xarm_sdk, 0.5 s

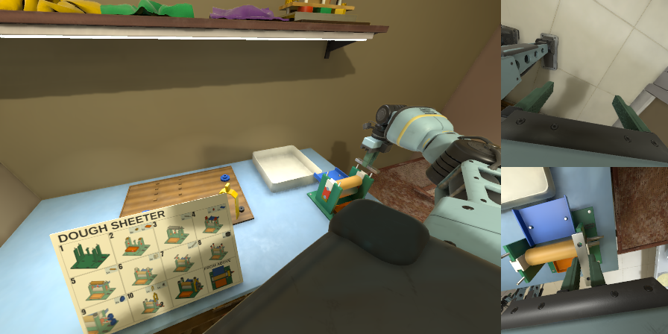R 305 -791 1035, 0 0 -100, -25 -97 0, 17. L 14 323 417, -1 0 -100, 2 100 0, 110. Base. Camera 106 -50 1443, 67 -46 -59, -57 -82 0
right.set_servo_cartesian([305.2, -790.9, 1034.8, 179.8, 0.2, -14.7])
right.set_gripper_position(130)
left.set_servo_cartesian([13.8, 323.4, 417.1, -179.7, -0.5, 179.0])
left.set_gripper_position(850)
base.move(0.0, 0.0, 0.0)

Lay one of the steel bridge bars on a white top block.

right.set_servo_cartesian([306.5, -791.1, 1029.6, 179.8, 0.2, -15.2])
right.set_gripper_position(80)
left.set_servo_cartesian([13.8, 323.5, 417.1, -179.7, -0.5, 179.0])
